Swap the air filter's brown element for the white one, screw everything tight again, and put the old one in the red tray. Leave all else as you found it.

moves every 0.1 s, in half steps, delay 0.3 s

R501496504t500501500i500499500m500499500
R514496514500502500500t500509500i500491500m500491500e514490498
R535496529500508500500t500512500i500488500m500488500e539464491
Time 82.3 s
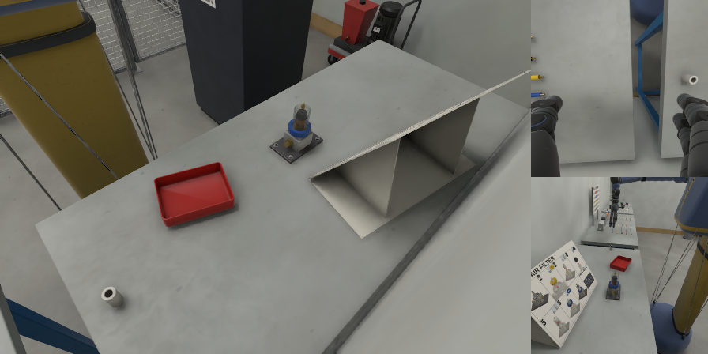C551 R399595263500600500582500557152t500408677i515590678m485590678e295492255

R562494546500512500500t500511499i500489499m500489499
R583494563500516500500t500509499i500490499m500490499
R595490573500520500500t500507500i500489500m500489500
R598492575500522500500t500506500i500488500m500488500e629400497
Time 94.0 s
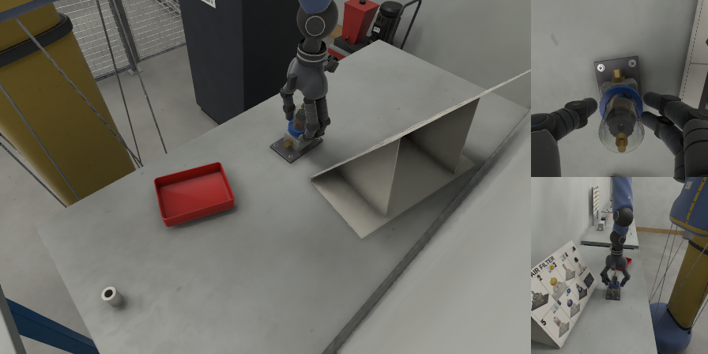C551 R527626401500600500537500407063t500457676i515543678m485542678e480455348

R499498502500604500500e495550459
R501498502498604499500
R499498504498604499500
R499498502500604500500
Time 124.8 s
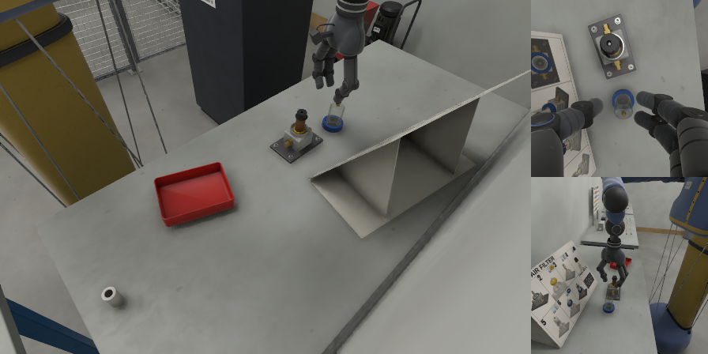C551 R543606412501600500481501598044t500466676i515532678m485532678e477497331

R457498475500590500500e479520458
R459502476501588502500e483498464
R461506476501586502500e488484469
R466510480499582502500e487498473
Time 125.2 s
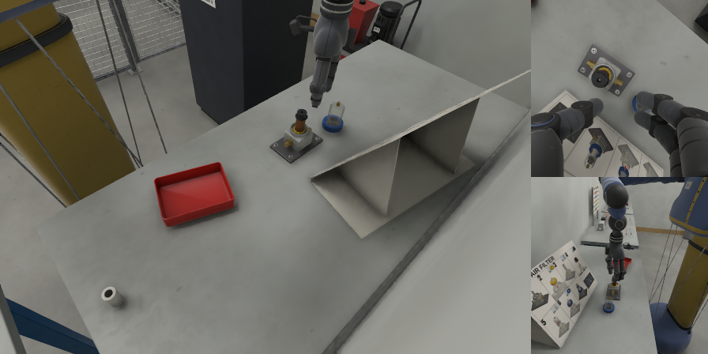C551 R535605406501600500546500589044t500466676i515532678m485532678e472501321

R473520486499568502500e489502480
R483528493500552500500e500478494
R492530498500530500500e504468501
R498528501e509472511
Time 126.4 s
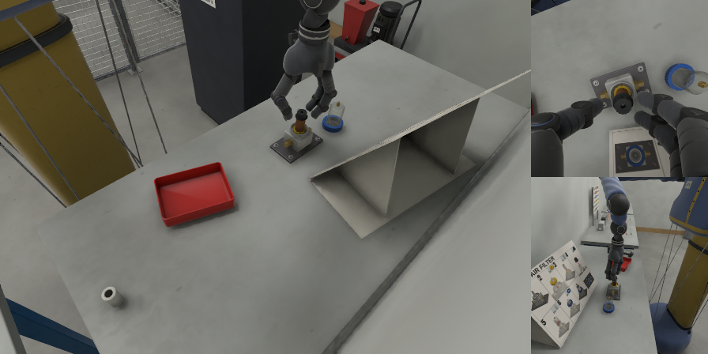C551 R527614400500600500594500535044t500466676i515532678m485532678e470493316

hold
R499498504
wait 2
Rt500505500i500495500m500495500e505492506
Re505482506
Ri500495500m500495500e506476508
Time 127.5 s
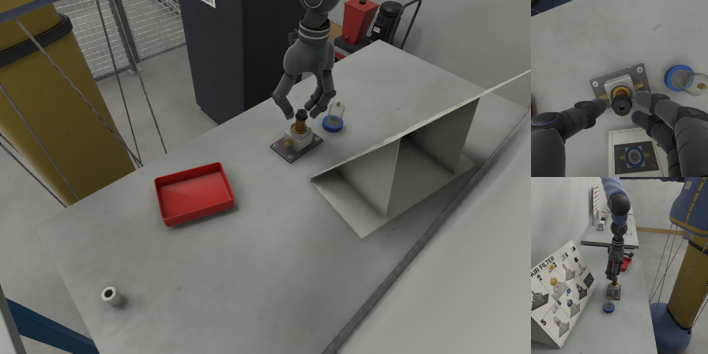C551 R527614401500600500593500536034t500471676i515527678m485528678e472489318

Rt500504500i500495500m500495500
R499498502500498500500t500504500i500495500m500495500
Rt500504500i500495500m500499500
Rt500504500i500495500
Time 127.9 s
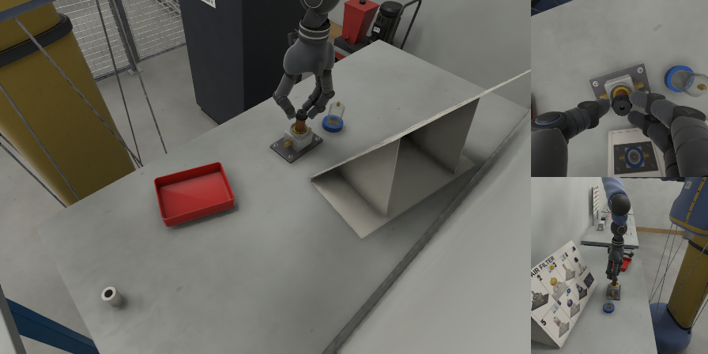C551 R527614401500600500593500536023t500476676i515522678m485522678e472488318

Rt500504501i500500499m500501500
Rt500499500i500498499m500499499
R499498502500498500500t500507497i500492497m500492497
Rt500515493i500485495m500486495
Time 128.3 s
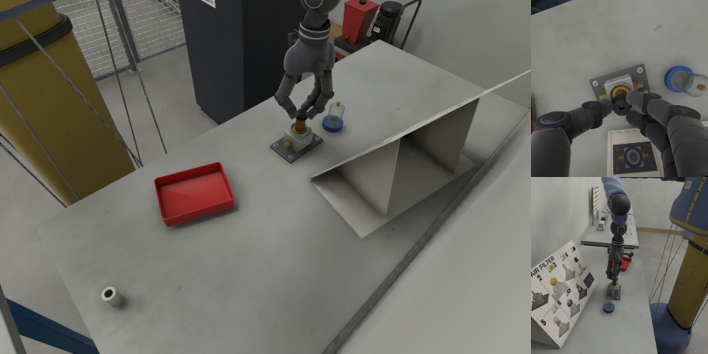C551 R527614401500600500593500537017t500481677i515518679m485521678e472488317

R499498502498492499500
R499498502498458499500t500515494
R499498502500420500500t500513494e509468513
R499498502500402500500t500515494
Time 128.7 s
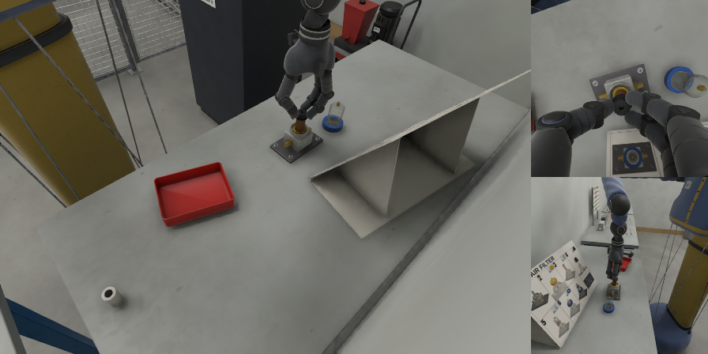C551 R527614401500600500592500540014t500482676i515517678m485518677e472488318

R501498502500400500500t500517493i500485494m500487496
R501498502500404500500t500519491i500483493m500485494
R501496502498410499500t500520491
R501498504498414499500i500483493
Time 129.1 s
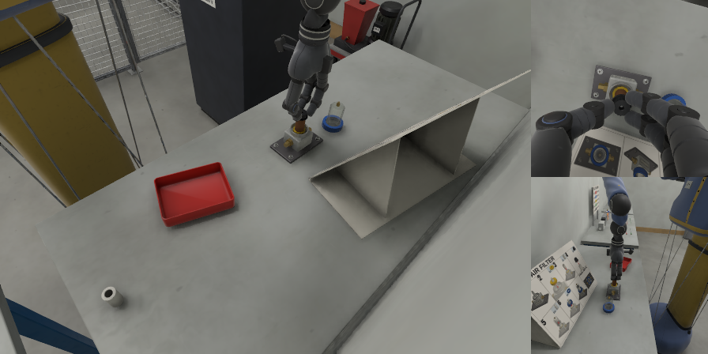C551 R527614400500600500547500588013t500482676i515517678m485518677e473480320

R501498504499410502500
R501498504500402500500
R502498507498400499500
R500498506498400499500e509456534
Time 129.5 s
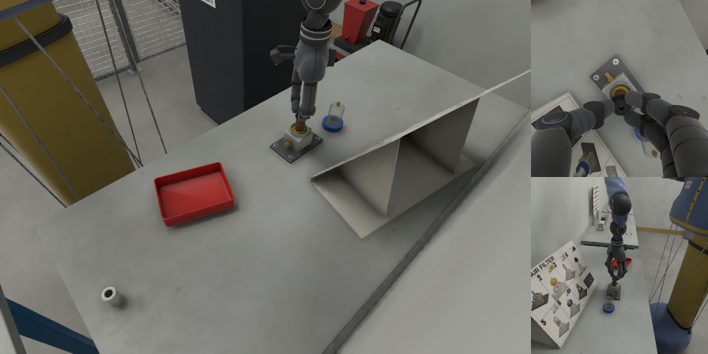C551 R528614400500600500481500598013t500482676i515517678m485518677e474473323

R500498506500398500500
R500498508500396500500e508456538
R500498508501396498500e508452544
R500498508501394498500
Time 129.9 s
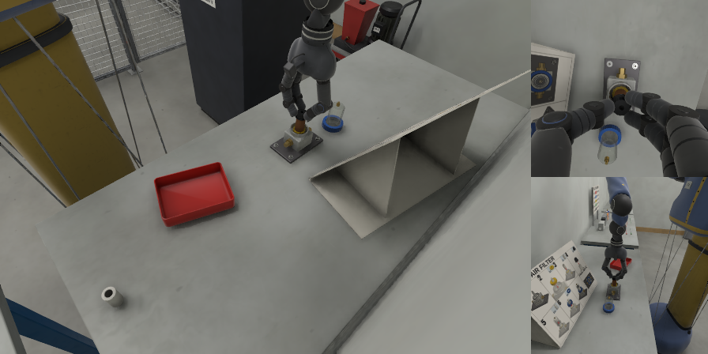C551 R528614401499600500418499558013t500482676i515517678m485518677e476464330

R497498510501396498500
R497498510501396498500
R497498510500396500500e505460549
R495498509500396500500e503458553
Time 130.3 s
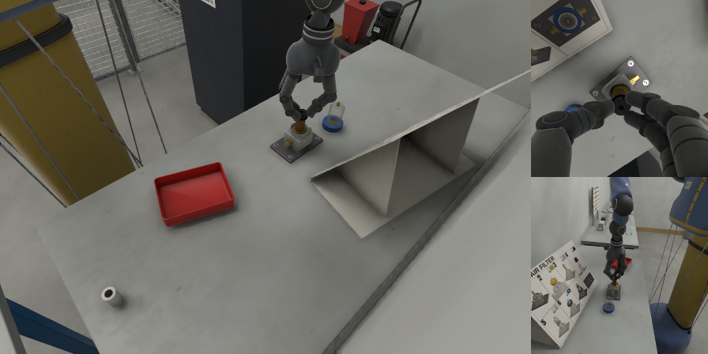C551 R528614401499600500402499483013t500482676i515517678m485518677e477453339

R495498509501394498500e503460555
R494498507502392499500e501464554
R494498507502390501500e500466556
R494498505502390501500e500470558
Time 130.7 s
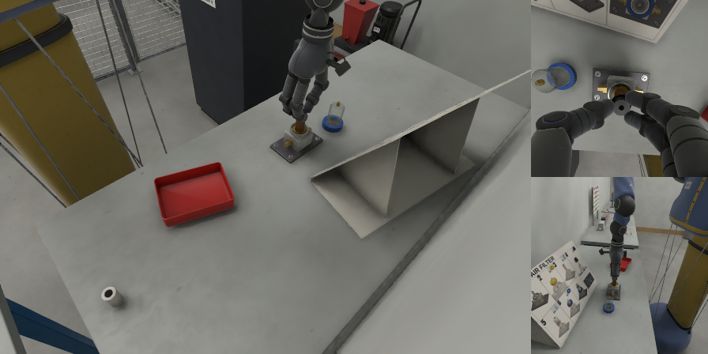C551 R528614402500600499443499418013t500482676i515517678m485518677e478443351

R494498505502390501500
R495498503502396501500e500490527
R495498503502406501500e501504498
R496498501502440501500i500481492
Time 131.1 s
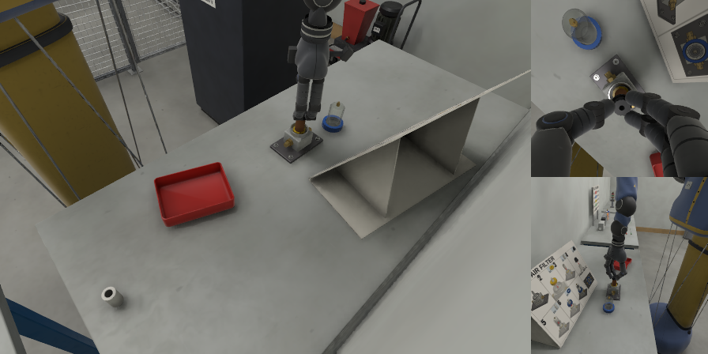C551 R528614402500600499522499402013t500483676i515518678m485518678e477435365

hold
Rt500517492i500482493m500486495
R497498503502500501500t500512495i500486495m500490497
hold
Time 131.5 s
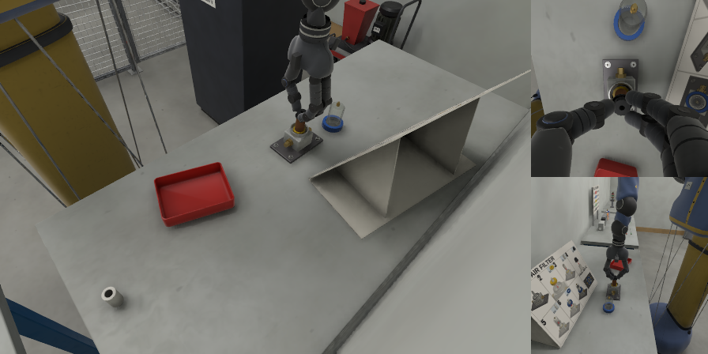C551 R527614402500600499563499422013t500483676i515518678m485518678e477434366

Rt500511495i500488495m500491497
Rt500504499i500495499m500496499e505516483
Rt500499500i500501500m500501500e505520474
R499500502500502500500t500498500i500502500m500502500e504522472
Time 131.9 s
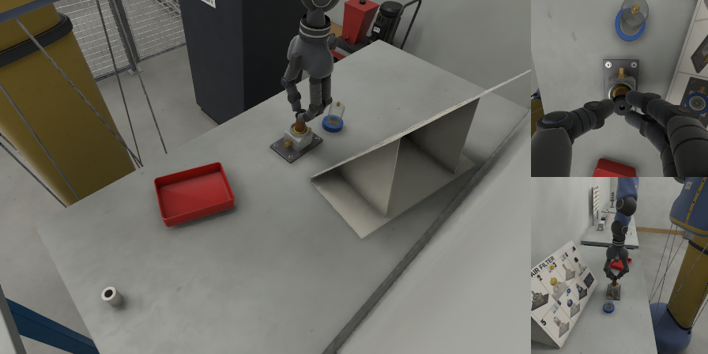C551 R527613402500600499563499422013t500483676i515518678m485519678e477434366

R499500502500504500500t500497500i500503500m500503500e503522474
R499498504500504500500t500496500i500504500m500504500e503522474
R499498502500508500500t500494500i500506499m500505499e502522465
R499498504500540500500m500504500e502548434
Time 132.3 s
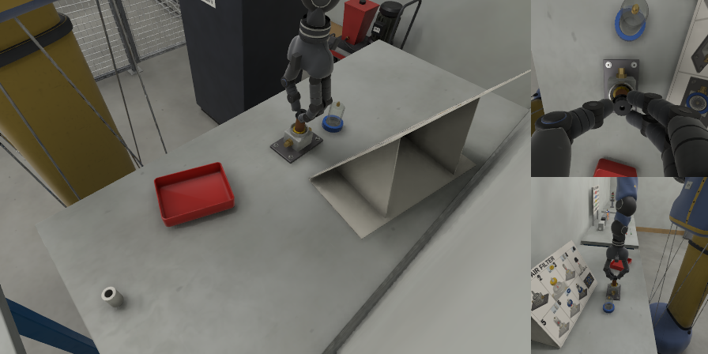C551 R527614402500600500562500422018t500480676i515520679m485521678e477437361

R499498502500576500500i500503500e501572409
R501498498500594500500i500501500m500500501
R502498501500600500500m500499500
R501498504498604499500t500499501
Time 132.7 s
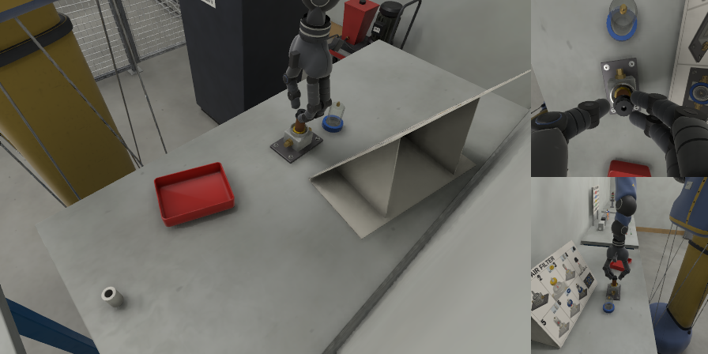C551 R527614403500600500536500407029t500475676i515525678m485526678e478446347

R501498504498606499500
R501498502500604500500
R502498501500604500500
R500500500500604500500e496550470
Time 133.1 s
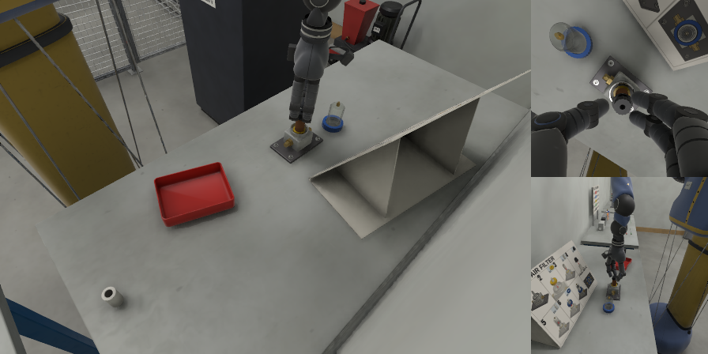C551 R528614402500600500460500408029t500474677i515525678m485525678e477457336

R500500500498606499500
R500498500498604501500
R499498502499602502500
R500498500500600500500e493546475
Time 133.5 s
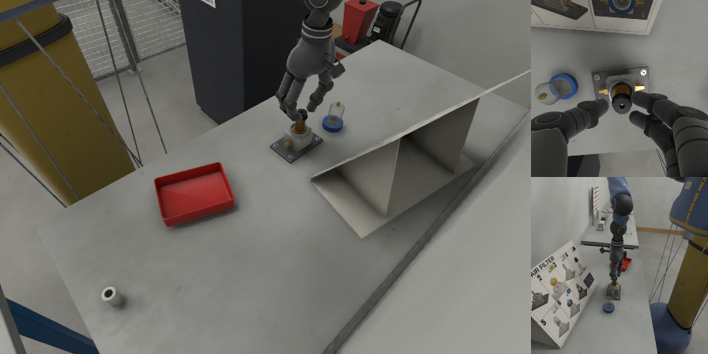C551 R528614402500600500407500464030t500473677i515525678m485525678e476467328

R498498499498594499500
R498498501498586499500e498524493
R498498501500588500500
R498500501500594500500
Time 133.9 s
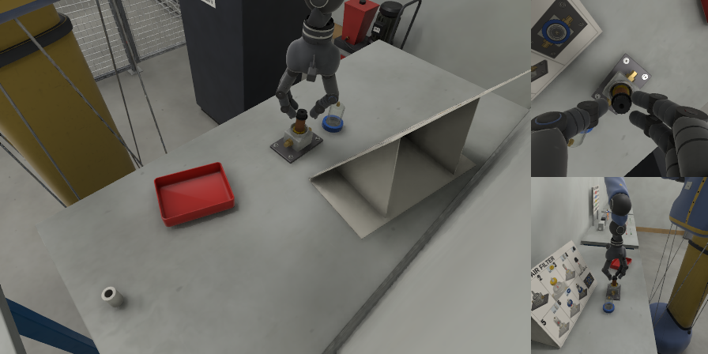C551 R528614401500600500407500537030t500473677i515525678m485525678e474477322

R498500499500598500500e496540486
R498498501499600502500
R495498503499598502500
R495500503498598499500e493542490
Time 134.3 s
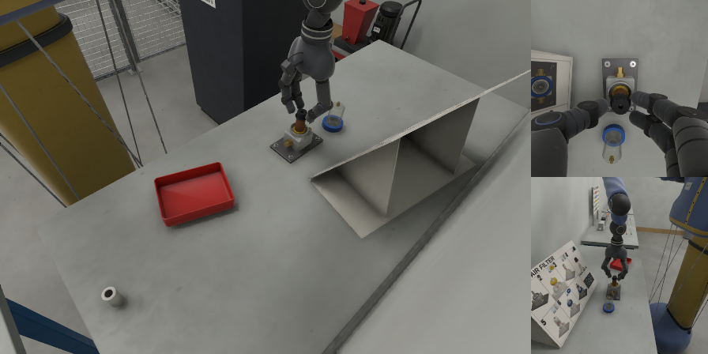C551 R528614401500600500453500588029t500473677i515525678m485525678e472484319

R498496501498600499500
R496498505500598500500
R497498503500596500500e493536494
R497500503500596500500
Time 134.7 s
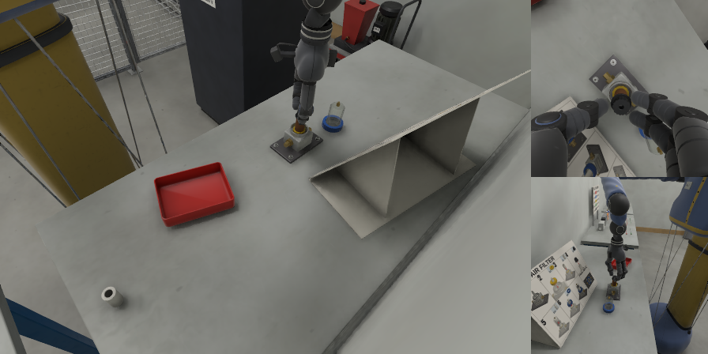C551 R527614400500600500527500596029t500473677i515525678m485525678e471492316

R498498506498596499500
R496500505499582502500e498526501
R499498504500548500500
hold
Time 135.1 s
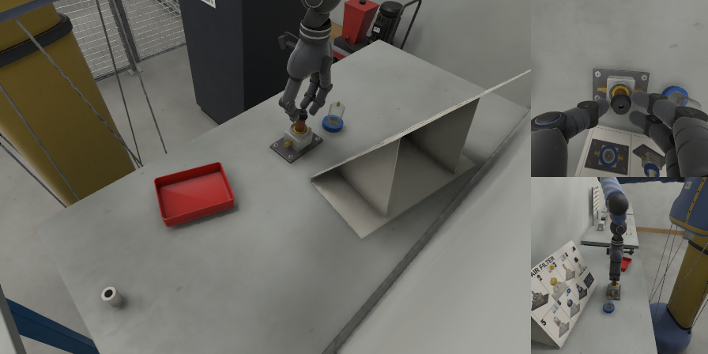C551 R527614401500600500584500554029t500473677i515525678m485525678e469500315

hold
hold
hold
Rt500506500i500496500m500495500e501496502
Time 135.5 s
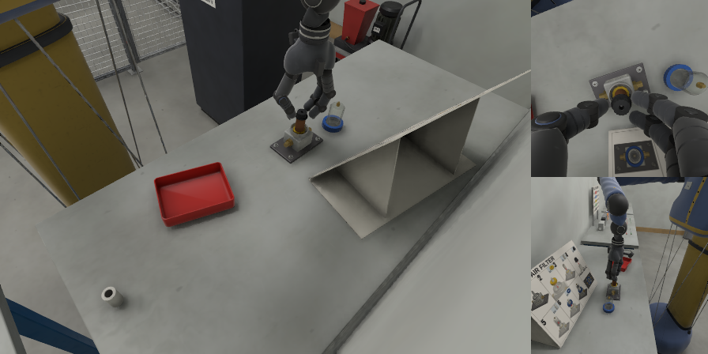C551 R527614401500600500594500535029t500473677i515525678m485525678e469501315

Re503484503
R499498504500498500500t500506500i500496500m500495500
Rt500506500i500495500m500495500
R499496502500498500500t500506500m500495500
Rt500501500i500496500m500501500
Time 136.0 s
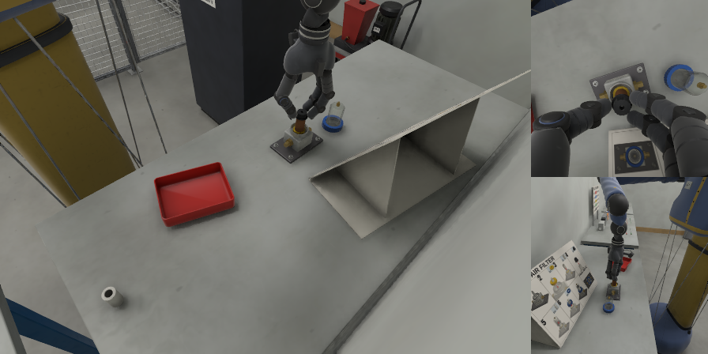C551 R527614401500600500593500536020t500479677i515522678m485521678e470499315

R499498502500498500500t500500499i500495500m500501499
R499498502500490500500t500505498i500499500m500497499
R499498502498458499500t500511496i500496498m500492498
R499498502498424499500t500514495i500494497m500490497
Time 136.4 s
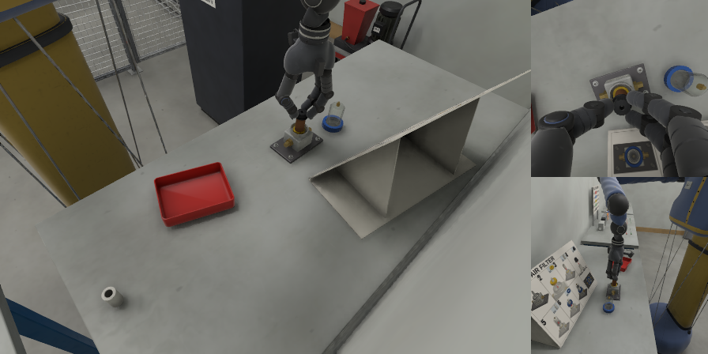C551 R527614401500600500593500537017t500480677i515518678m485520678e469499315

R501498502500408500500t500514495i500492497m500490497e507466506
R503498503500402500500t500515494i500491496m500489496
R503496503500402500500t500516493i500490496m500488496
R503496503500402500500e509460513
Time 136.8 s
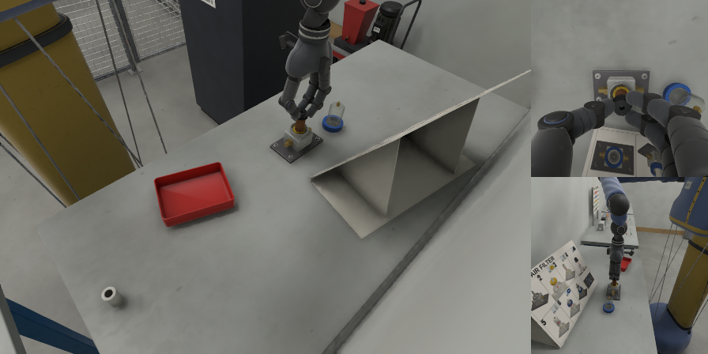C551 R527614400500600500565500576014t500482677i515518678m485519678e470494316

R503498505500400500500
R503498505500400500500
R502496507500400500500
R502498507498398499500e512454524
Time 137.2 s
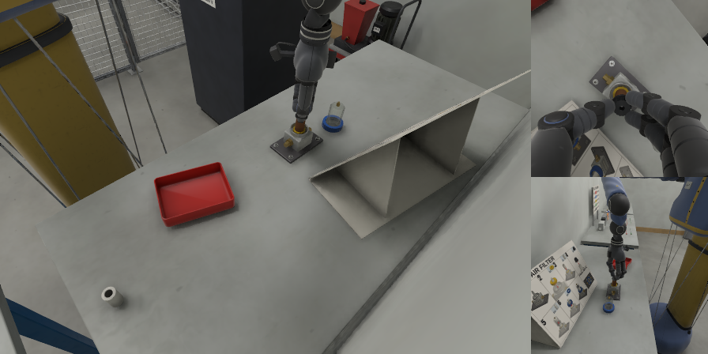C551 R527614400500600500496500600013t500482677i515517678m485519678e472486318

R502498509498398499500
R502498509500400500500
R499498510500400500500e509460528
R499498510501398498500e508454529
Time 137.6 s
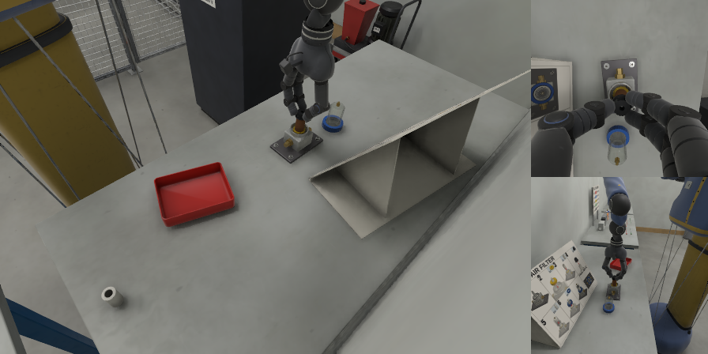C551 R528614400500600499428500570014t500482677i515518678m485519678e474476323

R497498510501396498500e508454531
R497498510500396500500
R497498512500394500500
R495498509500396500500
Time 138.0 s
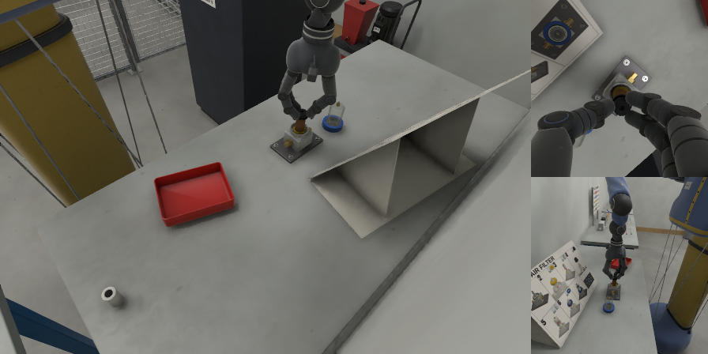C551 R529614401500600500400500501014t500482677i515518678m485519678e476466329

R493498508502396501500e505456539
R493498508502394501500e505456541
R493498508502394499500e504458543
R492498506502396499500
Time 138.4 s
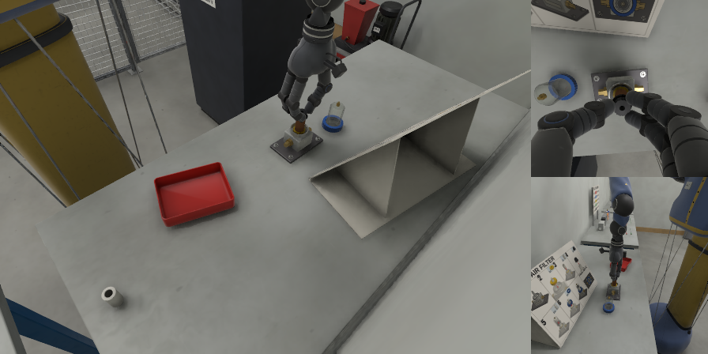C551 R529614402499600499429499430014t500483677i515518678m485519678e477456337

R493498504500396500500t500515494m500486495
R493498504500394500500
R493498502502392501500e501462554
R493498502502400501500
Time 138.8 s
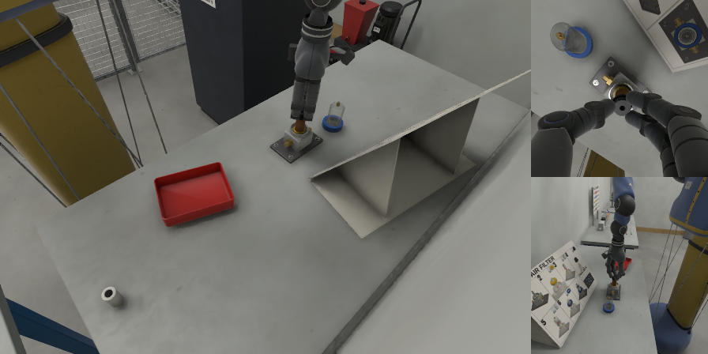C551 R528613402500600499500499400014t500483676i515518678m485519678e478446348

R495498503502440501500
R498498501502480501500
hold
hold
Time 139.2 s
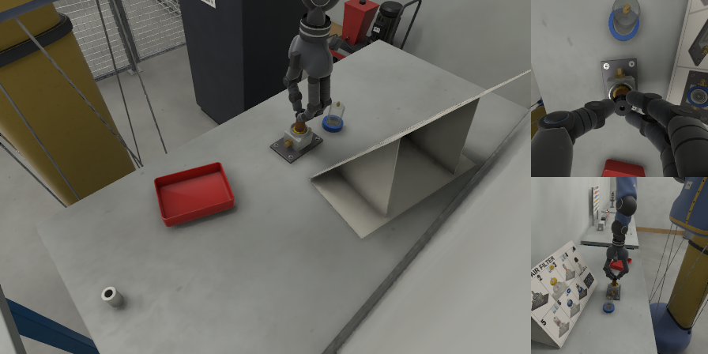C551 R527613402500600499562499421013t500483676i515518678m485519678e477438358

hold
hold
hold
R496500501
hold
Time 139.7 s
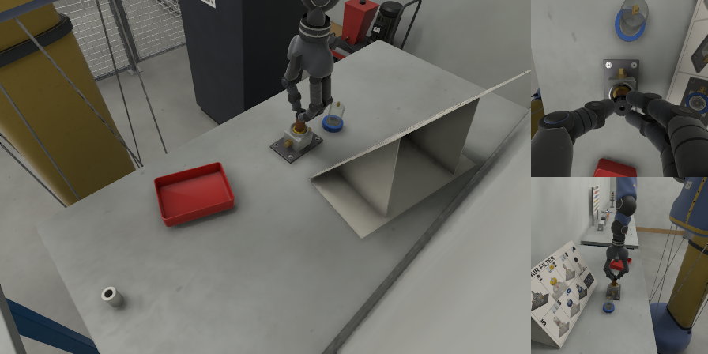C551 R527613402501600500563499422013t500483676i515518678m485519678e477438358

hold
Rt500510496i500492497m500490496e502514486
Rt500503499i500498499m500497499e502520478
Rt500499500i500501500m500501500e501520473
R498498499499502502500t500498500i500502500m500502500e502524471
R498500499499504502500t500496500i500504500m500504500e501524473
R498500501500512500500t500495500i500505500m500505500e501530467
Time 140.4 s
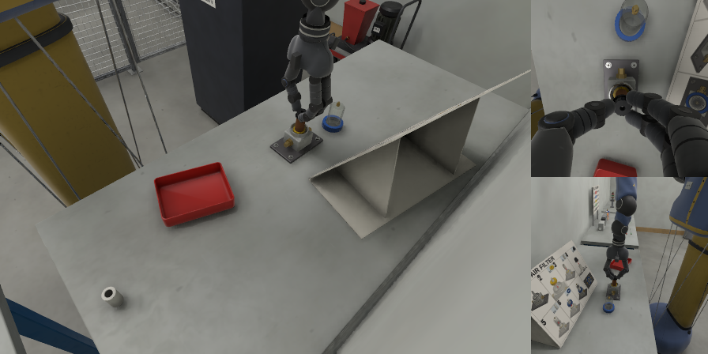C551 R527613402501600500563499422014t500483677i515519678m485520678e477440354

R499498502500546500500t500493500i500507500e500544448
R501498502500580500500i500504500m500502500
R501498502500598500500i500501500
R501498504500604500500
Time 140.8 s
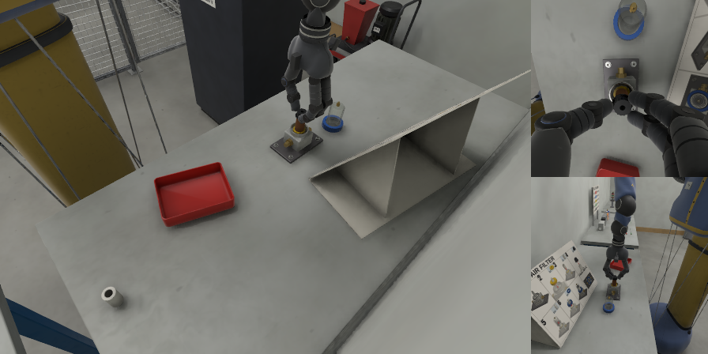C551 R527614402500600500556500417023t500478677i515523678m485524678e477446346

R501498502498606499500
R501498502498604499500
R501498502500604500500e497550468
R500498500500606500500
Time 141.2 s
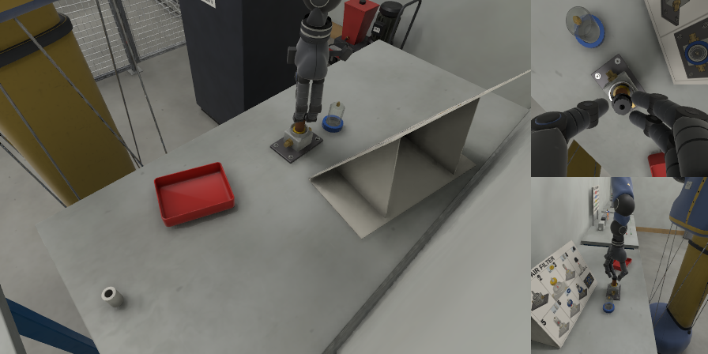C551 R528613402500600500485500401030t500473677i515525678m485525678e477457335

R499498502498604499500
R500498500498604499500
R500500500500604500500
R500500500500600500500e494546477
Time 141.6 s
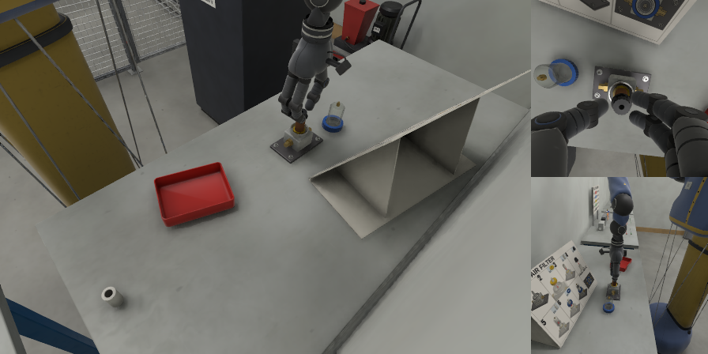C551 R528613402500600500419500442029t500473677i515525678m485525678e475467328

R500498500498598501500
R498498501498592501500e499526496
R498498501500586500500
R498498501500588500500
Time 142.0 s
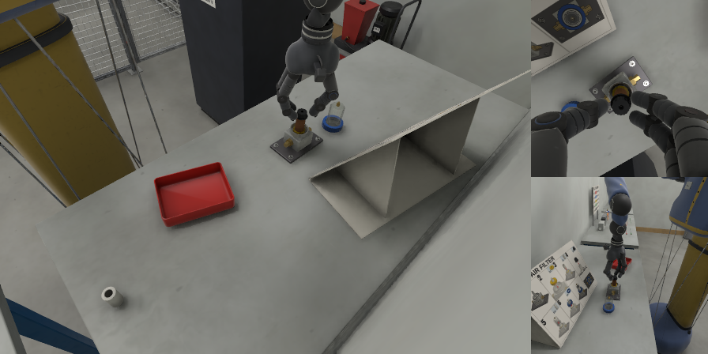C551 R528613401500600500401500515029t500473677i515525678m485525678e474477322

R498498499500596500500e496536486
R498500501498600499500
R498498501498600499500
R495498503500598500500
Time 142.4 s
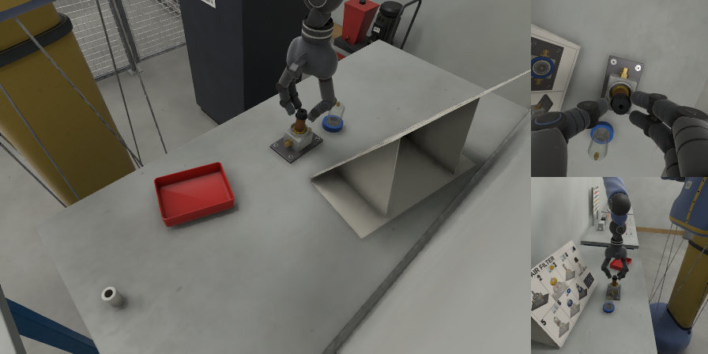C551 R528613401500600500433500574029t500473677i515525678m485525678e472483319

R496498501500600500500e493540490
R495500503500600500500
R497498503500598500500
R496498505499596502500e496534499
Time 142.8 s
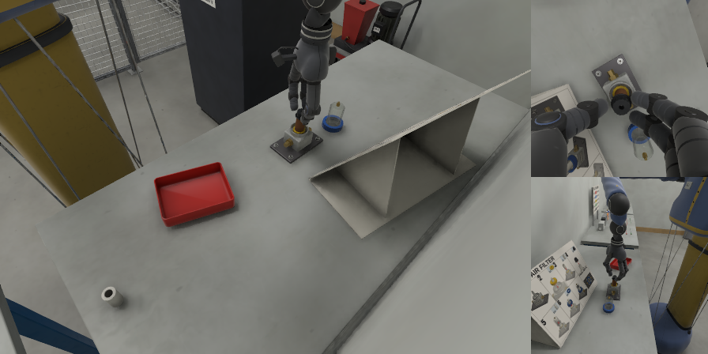C551 R527613400500600500502500600029t500473677i515525678m485525678e471492316

R499498504499594502500
R496498505500596500500
R497500503498578499500
R498498501498540499500
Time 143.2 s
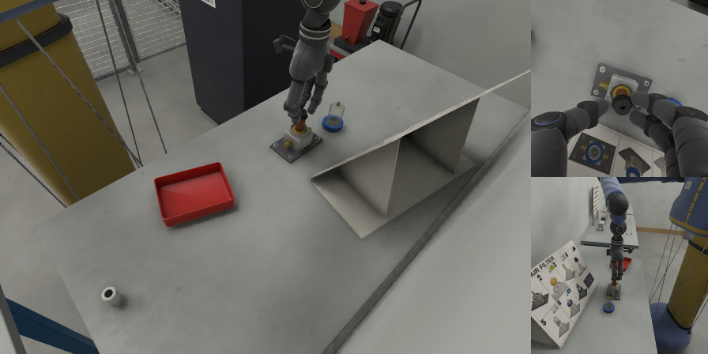C551 R527613400500600500569500573029t500473677i515525678m485525678e469500315

R499498504
hold
hold
Rt500505500i500496501m500494500e503486503
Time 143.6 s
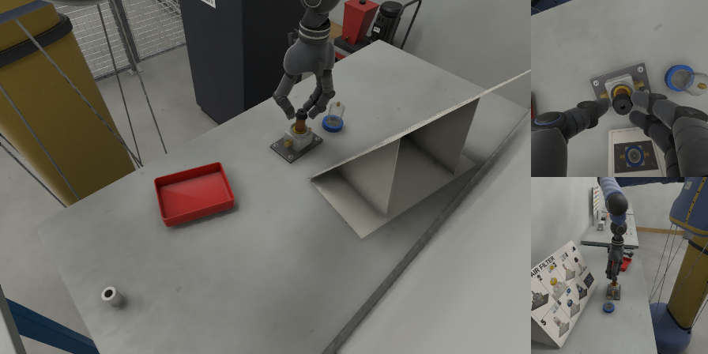C551 R527613400500600500594500535029t500473677i515525678m485525678e468504314

Re505476504
R501498504500498500500t500505500i500495500m500494500e505474504
Rt500505500i500494500m500494500e507482506
R499496502500498500500t500505500i500494500m500499500
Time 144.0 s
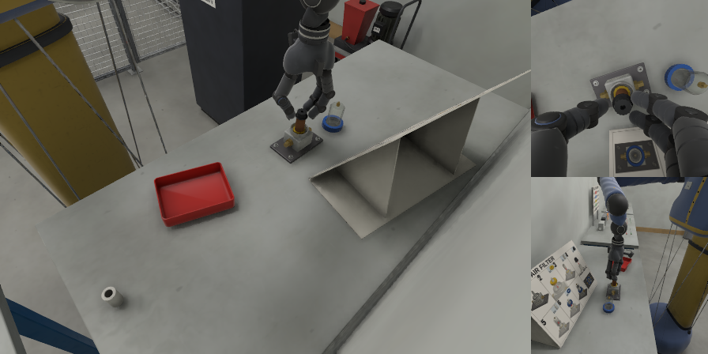C551 R527613400500600499593500535025t500475677i515524678m485523678e469500315

Rt500505500i500494500e497514497
R498498501500496500500t500503498i500497498m500496498
R499498502500490500500t500507497i500493497m500491497
R499498502500458500500t500511495i500488495m500487496
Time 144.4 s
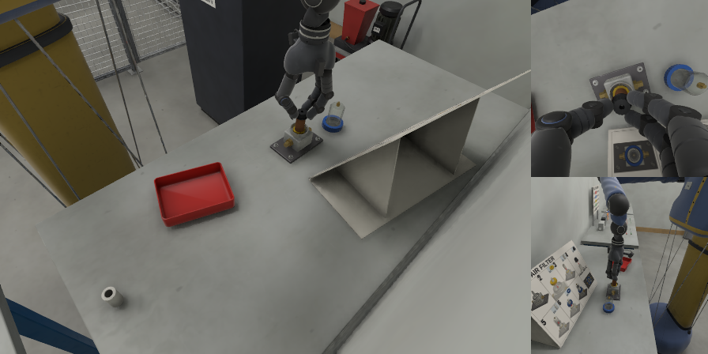C551 R527613400500600500593500537016t500481677i515519679m485519679e470499315

R499498502500424500500t500513494i500487495m500487495
R499496502500408500500t500514494m500487495
R499496502500402500500
R499498502500402500500t500513495e511462513
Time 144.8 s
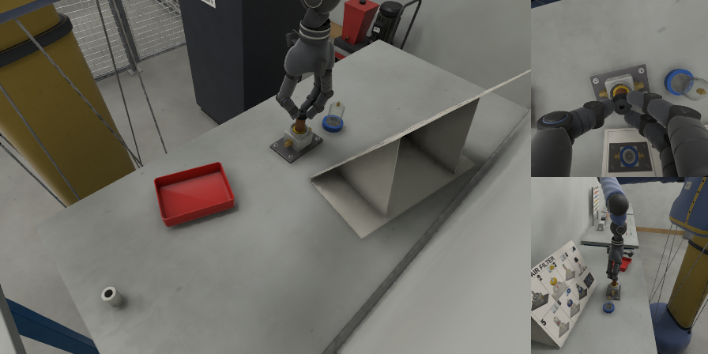C551 R527614400500600500583500556014t500482676i515518678m485518678e470497315

R499496504498402501500
R499496504498400501500
R499498504500398500500
R499496504500398500500
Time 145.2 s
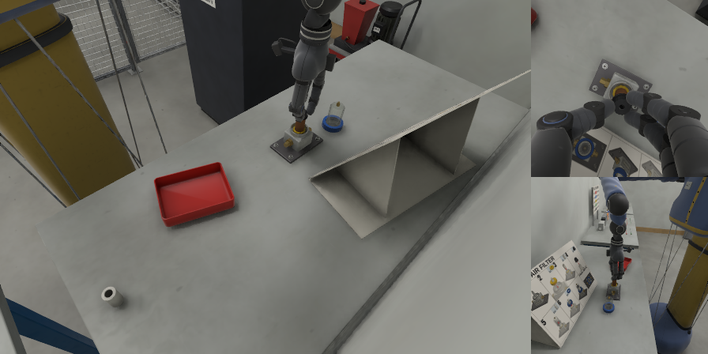C551 R528614400500600500525500597013t500482676i515518678m485518678e471489317

R499496504500400500500e509456519
R499498504500400500500
R498496506498398499500
R498496506498398499500e512456531
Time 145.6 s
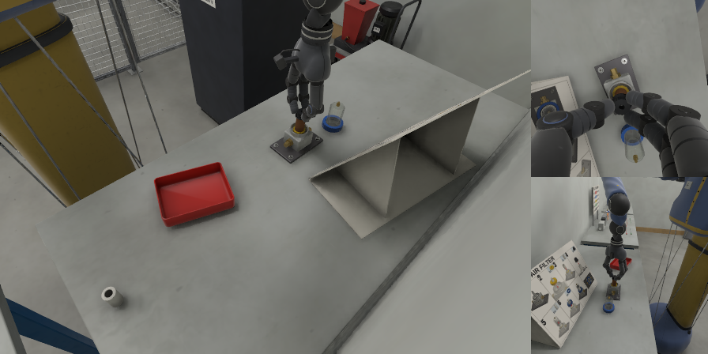C551 R528614400500600500451500587013t500482676i515518678m485517678e473481320

R498498506500400500500
R498498506500400500500e510454532
R497496503500398500500
R496498505498396499500
